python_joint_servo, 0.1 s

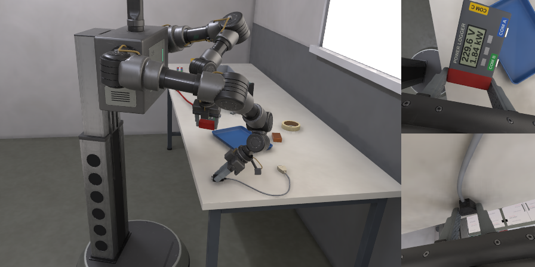R joints 87 3 -133 72 -68 47 149, 412 -147 817, -67 -5 -74, 8 -100 0, 31. L joints 108 -15 -117 121 -71 16 124, 329 76 935, -1 40 -92, 100 -6 -4, 70. Torso joints 751. Base. Camera 522 -1374 1538, -14 90 -40, 99 17 4
right.servo_j([1.512, 0.050, -2.319, 1.256, -1.188, 0.825, 2.596])
right.gripper.move(0.031)
left.servo_j([1.891, -0.254, -2.046, 2.108, -1.247, 0.278, 2.169])
left.gripper.move(0.070)
torso.move(0.751)
base.move(0.000, 0.000, 0.000)

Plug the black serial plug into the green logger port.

right.servo_j([1.532, 0.065, -2.298, 1.291, -1.200, 0.819, 2.610])
right.gripper.move(0.000)
left.servo_j([1.892, -0.257, -2.042, 2.103, -1.248, 0.285, 2.177])
left.gripper.move(0.060)
